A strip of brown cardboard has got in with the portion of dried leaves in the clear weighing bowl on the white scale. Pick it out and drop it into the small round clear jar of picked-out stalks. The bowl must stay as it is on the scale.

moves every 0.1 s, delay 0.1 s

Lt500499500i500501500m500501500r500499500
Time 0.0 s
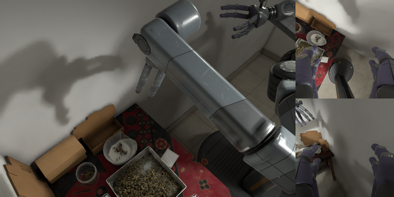C553 R604650478402515489489499599151t522413676i522587676m478587676r478413676e750688437 L510630376482592536535472589151t522588676i522412676m478412676r478588676e582597269

L498504499500501500500t500491500i500509500m500509500r500491500
L495510497499502501500t500488500i500512500m500512500r500488500
L491517494498503502500t500489500i500511500m500511500r500489500
L488523493498504503500t500492500i500511500m500511500r500489500
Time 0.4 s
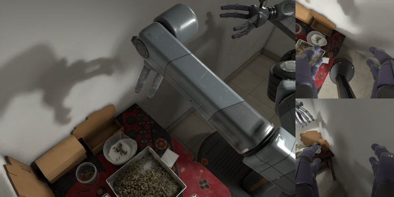C553 R604650478402515489489499599151t522413676i522587676m478587676r478413676e750688437 L508634375482592535538474589133t522576676i522424676m478424676r478576676e583598269

L486527492498505503500t500495500i500511500m500511500r500489500
L485529491498506503500t500495500i500511500m500511500r500489500
L485529490498506503500t500494500i500511500m500511500r500489500
L485529490497505503500t500493500i500511500m500511500r500489500
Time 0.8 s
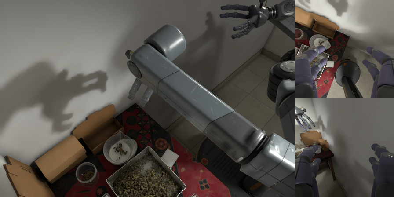C553 R604650478402515489489499599151t522413676i522587676m478587676r478413676e750688437 L502645371481592534546477586116t522570676i522435676m478435676r478565676e583598269

L485530491497505503500t500492500i500511500m500511500r500489500
L485530491498506504500t500492500i500512500m500512500r500488500
L485529491498506504500t500491500i500512500m500512500r500488500
L485529490497505503500t500491500i500512500m500512500r500488500
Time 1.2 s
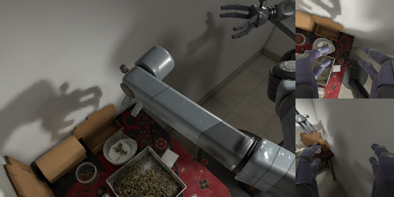C553 R604650478402515489489499599151t522413676i522587676m478587676r478413676e750688437 L495660366479592532556484582090t522559676i522450676m478450676r478550676e582599269

L485530490497505503500t500491500i500512500m500512500r500488500e494505501
L485530491498505503500t500491500i500512500m500512500r500488500
L485529491498505503500t500489500i500512500m500512500r500488500
L485529490497505504500t500488500i500512500m500512500r500488500
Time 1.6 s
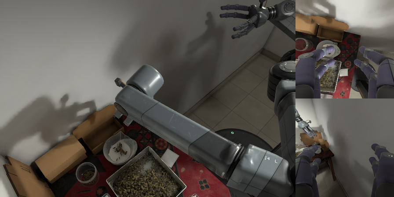C553 R604650478402515489489499599151t522413676i522587676m478587676r478413676e750688437 L488674362479593530562489577064t522547676i522464676m478464676r478536676e579601270

L485529490498505504500t500488500i500513500m500513500r500487500
L485529490498505503500t500488500i500512500m500512500r500488500
L484529489498504502500t500487500i500506500m500506500r500494500
L484529489498504502500t500487500i500505500m500505500r500495500
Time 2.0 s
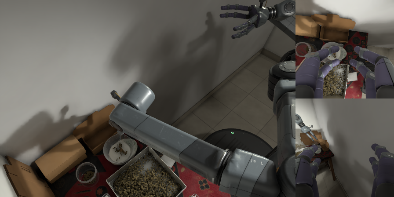C553 R604650478402515489489499599151t522413676i522587676m478587676r478413676e750688437 L482685358477593529568494573038t522534676i522476676m478476676r478524676e576602271

L484528489498504503500t500498499i500503499m500503499r500497499
L484527489498503503500t500493497i500514495m500514495r500486495e489509504
L485524490499503502500t500495500i500501500m500501500r500499500
L487521491499502502500t500492498i500508497m500508497r500492497
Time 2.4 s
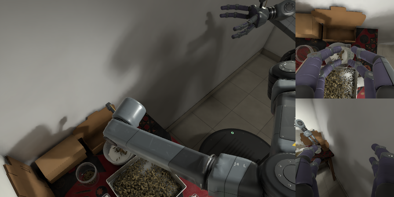C553 R604650478402515489489499599151t522413676i522587676m478587676r478413676e750688437 L474698353476593528572498569021t522524675i522485674m478485674r478515674e571605272

L490516493499501501500t500487496i500515494m500515494r500485494
L493511496499501501500t500500501i500495502m500495502r500505502
L496505498
L499502498m500488504r500512504
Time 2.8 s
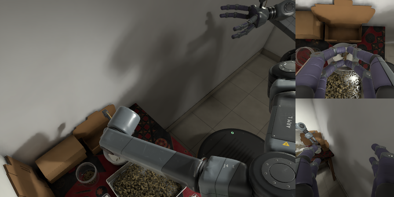C553 R604650478402515489489499599151t522413676i522587676m478587676r478413676e750688437 L470704350475593527574500567014t522518675i522485675m478485675r478515675e568607274

Li500494501
hold
Lt500499500i500501500m500501500r500499500
L500505501t500495500i500505500m500505500r500495500
L501513501501501500500
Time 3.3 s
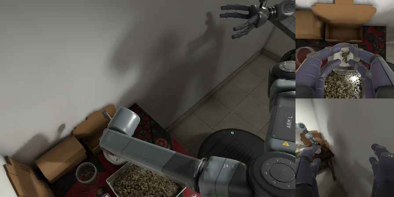C553 R604650478402515489489499599151t522413676i522587676m478587676r478413676e750688437 L470705350475593527574500568021t522520676i522480676m478480676r478520676e567607274

L502521501t500499500i500501500m500501500r500499500
L501525501t500493498i500510497m500509497r500491497
L501526501t500499500i500502500m500502500r500499500
L500523501t500494498i500508497m500509497r500491497
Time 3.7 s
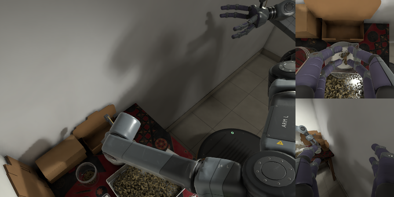C553 R604650478402515489489499599151t522413676i522587676m478587676r478413676e750688437 L471714350475593528574499567008t522514675i522487675m478486675r478514675e564608276

L500518501t500502501i500497501m500498501r500502501
L501514500r500502501
L501509500i500496502
hold
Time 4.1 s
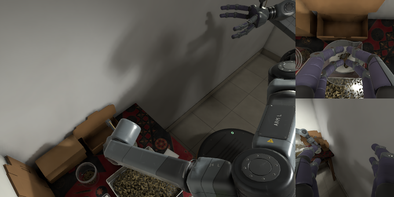C553 R604650478402515489489499599151t522413676i522587676m478587676r478413676e750688437 L471722351475593528574499567009t522514676i522486675m478487675r478513675e562609277

L500500499
hold
hold
L500501500
L500504500499500500500
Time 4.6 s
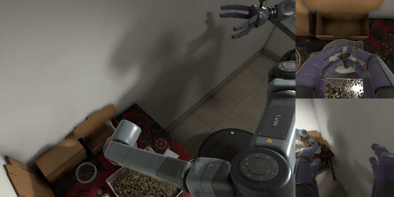C553 R604650478402515489489499599151t522413676i522587676m478587676r478413676e750688437 L471722350475593528574500567010t522515676i522485676m478486675r478514676e562609277

L500505499
L500505499
L500505500
L500505501
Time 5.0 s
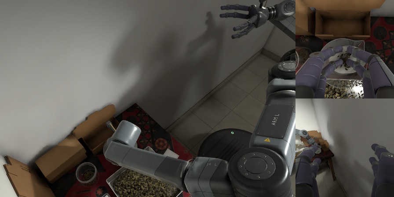C553 R604650478402515489489499599151t522413676i522587676m478587676r478413676e750688437 L471725350475593527574500567010t522515676i522485676m478486675r478514676e561610278

L500505501e498504501
L500506500e499505500
L500500500m500499501e499498501
Lr500501501e499496501
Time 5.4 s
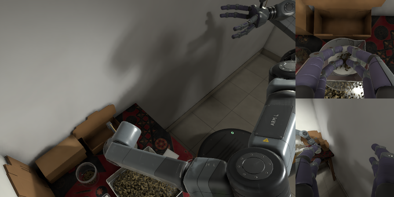C553 R604650478402515489488499599151t522413676i522587676m478587676r478413676e750687437 L471726350475593528574500567010t522515676i522485676m478486675r478514675e560610278

hold
hold
hold
hold
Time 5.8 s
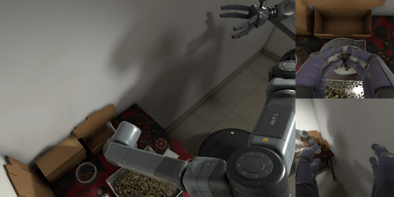C553 R604650478402515489489499599151t522413676i522587676m478587676r478413676e750687437 L471726350475593527574500567010t522515676i522485676m478486676r478514676e560610278

hold
Lt500496500i500504500m500504500r500496500
Lt500495500i500505500m500505500r500495500
Lt500495500i500505500m500505500
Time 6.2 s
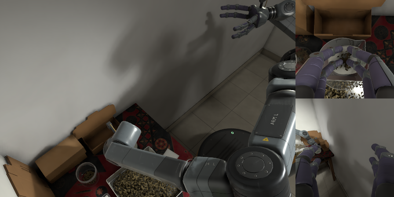C553 R604650478402515489489499599151t522413676i522587676m478587676r478413676e750687437 L471726350475593527574500567007t522513676i522487676m478487676r478513676e560610278

Lt500495500i500505500m500505500r500495500
Lt500495500i500505500m500505500r500495500
L501498500t500495500i500505500m500501500r500499500
L501494500499500501500t500494499i500506499m500500499r500500499
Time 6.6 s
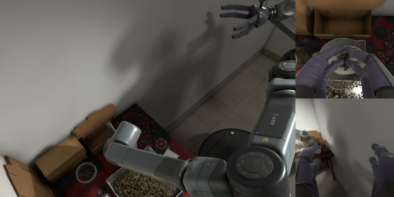C553 R604650478402515489489499599151t522413676i522587676m478587676r478413676e750687437 L471725350475593527574500567000t522508677i522491677m478490677r478510677e560610278

L501488501496499505500t500498499i500503499m500504499r500497499
L502483502492497509500t500495497i500508496m500509497r500492497
L503482503489497512500t500492496i500513494m500513495r500487495e502482502
L503484505486497514500t500490495i500515493m500515493r500484493e495480508
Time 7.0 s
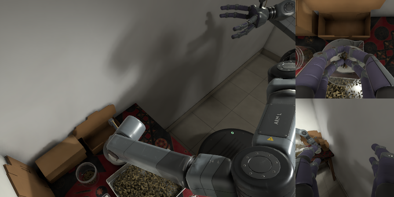C553 R604650478402515489489499599151t522413676i522587676m478587676r478413676e750688437 L471720350466592519572513568000t522507676i522492677m478491677r478510677e562604278

L504487505483497515500e490484511
L503488506480499516500e484491514
L503490506477500517500e479503515
L503492506473502517500e474519517
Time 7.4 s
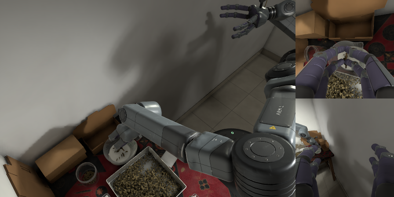C553 R604650478402515489489499599151t522413676i522587676m478587676r478413676e750688437 L472715352448585498565542563000t522506676i522492677m478491677r478510677e558599281

L502495507469504516500
L502498507467506513500
L503502505469506509500
L503503502477505505500
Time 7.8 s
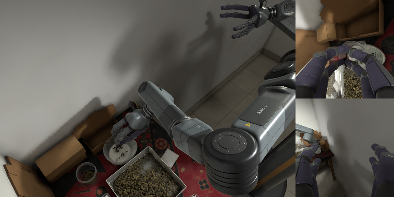C553 R604650478402515489489499599151t522413676i522587676m478587676r478413676e750688438 L472711354428561467554579528000t522506676i522492677m478491677r478510677e544614291

L502502501488502502500
Lt500493497i500512495m500513495r500487495
Lt500497498i500506497m500507497r500492497
Li500505497
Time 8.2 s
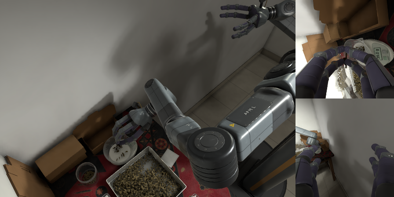C553 R604650478402515489489499599151t522413676i522587676m478587676r478413676e750688438 L473712354425553460552584513000t522506676i522492677m478491677r478510677e542617294

L500500500t500497498
Li500505498
Li500505498
L500499499503498501500t500497499
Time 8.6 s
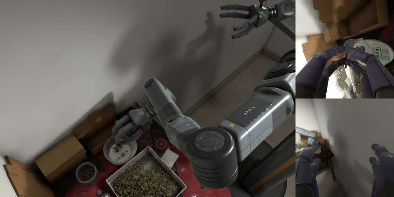C553 R604650478402515489489499599151t522413676i522587676m478587676r478413676e750688437 L472712354425553460552584513000t522507676i522492676m478491677r478510677e542618294

L498498499510493505500i500505498
L497496499516489509500
L497494498521485511500t500497498
L498493497524483512500
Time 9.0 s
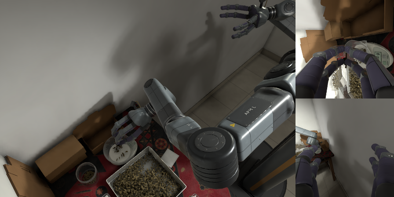C553 R604650478402515489489499599151t522413676i522587676m478587676r478413676e750688437 L472711353425553460541584534000t522507676i522492676m478491677r478510677e542616293

L498494496525483513500t500498498i500504498
L498494495525483513500
L499494494525482513500
L499495494525482513500
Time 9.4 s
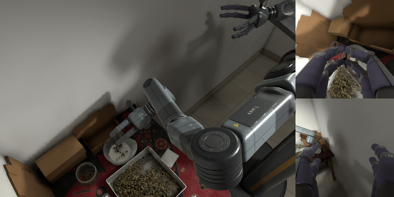C553 R604650478402515489489499599151t522413676i522587676m478587676r478413676e750688437 L471708351425553460511569572000t522508675i522492676m478491677r478510677e544614291

L500496494524483512500
L501497494522485511500
L501498494519487510500
L501499496514490507500
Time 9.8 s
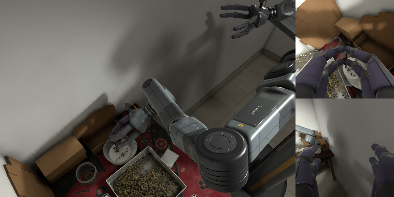C553 R604650478402515489489499599151t522413676i522587676m478587676r478413676e750688437 L471706349425553460480539590000t522508675i522492676m478491677r478510677e546611290

hold
L500499500501499501500
hold
hold
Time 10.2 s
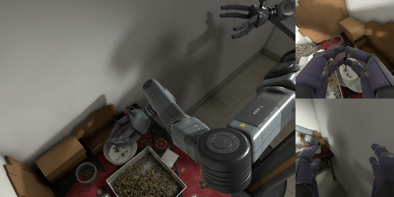C553 R604650478402515489489499599151t522413676i522587676m478587676r478413676e750688437 L471706348425553460472530591000t522508675i522492676m478491677r478510677e546611290

hold
L501500498507495504500t500498499
L502499495515489508500
L503499494521486510500i500503499
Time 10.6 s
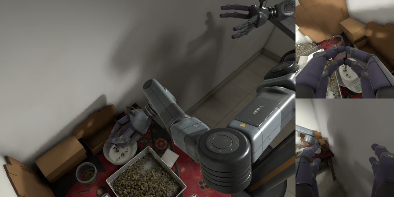C553 R604650478402515489489499599151t522413676i522587676m478587676r478413676e750688437 L471706347425553460466521592000t522508675i522492676m478491677r478510677e546610289

L503499494524484512500e506498494
L504500494524483512500
L504501494524483512500
L505502494524483512500
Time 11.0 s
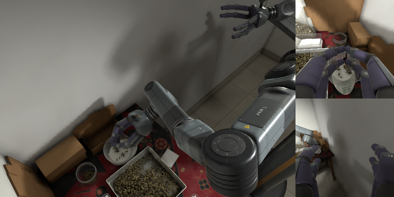C553 R604650478402515489488499599151t522413676i522587676m478587676r478413676e750688437 L473706345425553461444482581000t522508675i522492676m478491677r478510677e549609287

L505502495525482513500
L505503495525482513500
L505504495524483512500
L504504497524483512500
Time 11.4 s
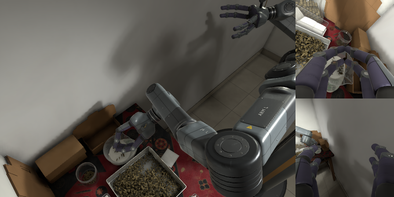C553 R604650478402515489489499599151t522413676i522587676m478587676r478413676e750688437 L475707342425553460434444550000t522508675i522492676m478490677r478510677e550609286

L505505498523484512500
L505505499519486510500
L503503499515489508500
L501502499508494504500
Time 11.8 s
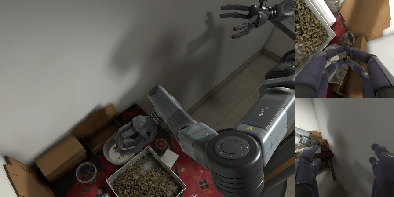C553 R604650478402515489489499599151t522413676i522587676m478587676r478413676e750688437 L477709342425553460437424517000t522508675i522492676m478490677r478510677e550609286

hold
L500500500500500500500
hold
hold
L493496495495505496500
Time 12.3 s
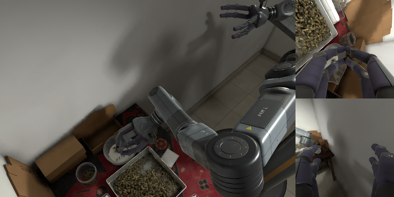C553 R604650478402515489489499599151t522413676i522587676m478587676r478413676e750688437 L477709341425553460440421508000t522508675i522492676m478490677r478510677e550609286

L484493490490510492500
L479492485487513488500e512489492
L476491484485515486500e513489491
L474490484484516486500
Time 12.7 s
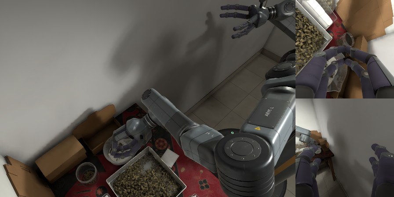C553 R604650478402515489488499599151t522413676i522587676m478587676r478413676e750688437 L469706336427558463431436534000t522508675i522492676m478490677r478510677e555605283

L474491484484516487500
L474491486484516486500
L474492486484516486500
L474492487484516486500
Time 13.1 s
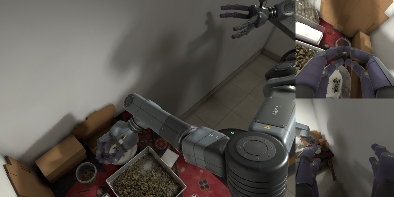C553 R604650478402515489489499599151t522413676i522587676m478587676r478413676e750688437 L457703329432565465432463563000t522508675i522492676m478490677r478510677e557601282

L474493487484516486500
L473496487484517486500
L473501486485516487500
L477511486490510492500
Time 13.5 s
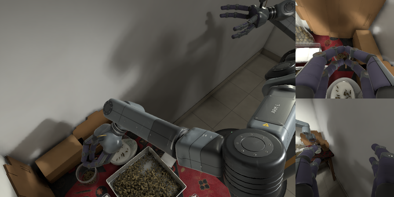C553 R604650478402515489489499599151t522413676i522587676m478587676r478413676e750688437 L447701324438570465443491582000t522508675i522492676m478490677r478510677e555601283

L482520488495505497500
L489520491498502499500
L493514494
L497506497
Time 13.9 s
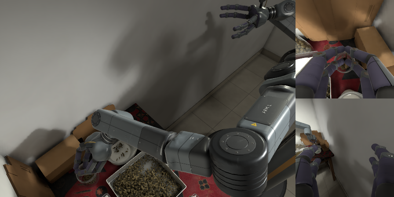C553 R604650478402515489489499599151t522413676i522587676m478587676r478413676e750688437 L439709318439571464449500586000t522508675i522492676m478490677r478510677e550605286

hold
L501500500
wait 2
Lr500493497
Lt500501500i500499500m500504498r500496498
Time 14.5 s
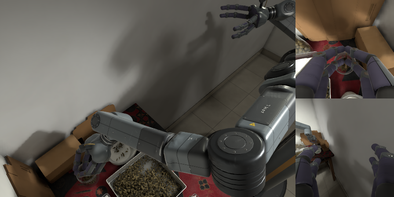C553 R604650478402515489489499599151t522413676i522587676m478587676r478413676e750688437 L439710318439571464449500586000t522508675i522492676m478491677r478510677e550605287

Lt500508500i500492500m500497498r500503498
Lt500512500i500488500m500493499r500507499
Lm500492499r500508499
Lt500505501
L501498500t500504500i500494500m500493500r500507500
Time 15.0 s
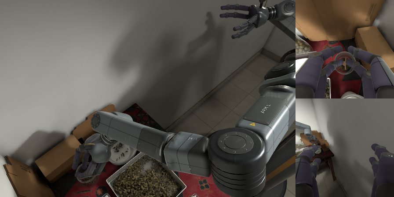C553 R604650478402515489489499599151t522413676i522587676m478587676r478413676e750688437 L439710318439571464449500586017t522519675i522483676m478486676r478515675e550605287

L503492501t500511500i500488500m500487500r500513500
L506484501t500519500i500481500m500480500r500520500
L511476502t500522500i500477500m500476500r500524500
L517469503e517487489
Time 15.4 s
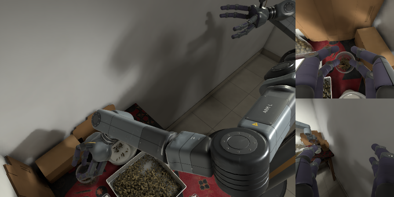C553 R604650478402515489489499599151t522413676i522587676m478587676r478413676e750688437 L441705318439571464449500586047t522534676i522467676m478469676r478531676e553602285

L524466504i500491500m500490500r500510500e521483488
L529467505t500502500
L530470505
L528474505
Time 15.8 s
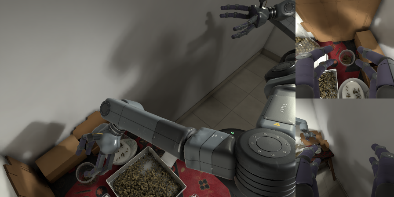C553 R604650478402515489489499599151t522413676i522587676m478587676r478413676e750688437 L451692320439571464449499586071t522545676i522455676m478456676r478544676e561595281

L522480504
L516485503
L508492501
hold
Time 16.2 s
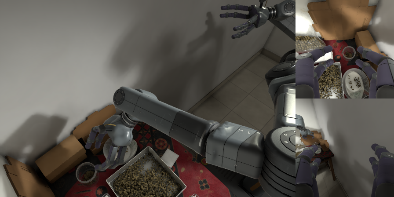C553 R604650478402515489489499599151t522413676i522587676m478587676r478413676e750688437 L461682323439571464449499586071t522545676i522455676m478456676r478544676e569589278

L500500500
hold
hold
hold
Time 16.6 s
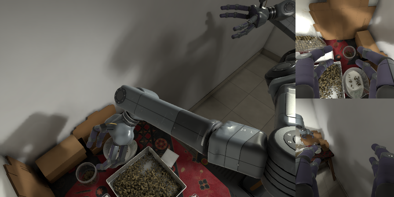C553 R604650478402515489489499599151t522413676i522587676m478587676r478413676e750688437 L462682322439571464449500586071t522545676i522455676m478456676r478544676e569589278

hold
hold
hold
hold
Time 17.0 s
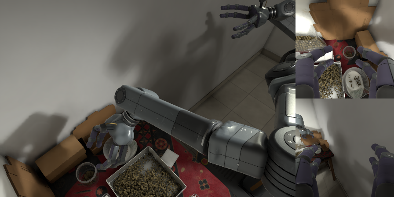C553 R604650478402515489489499599151t522413676i522587676m478587676r478413676e750688437 L462682322439571464449500586071t522545676i522455676m478456676r478544676e569589278

hold
hold
hold
hold
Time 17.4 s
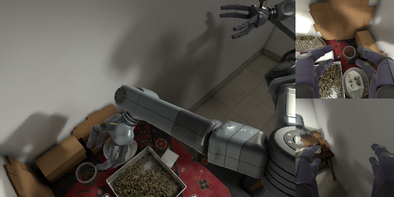C553 R604650478402515489489499599151t522413676i522587676m478587676r478413676e750688437 L462682322439571464449500586071t522545676i522455676m478456676r478544676e569589278

done
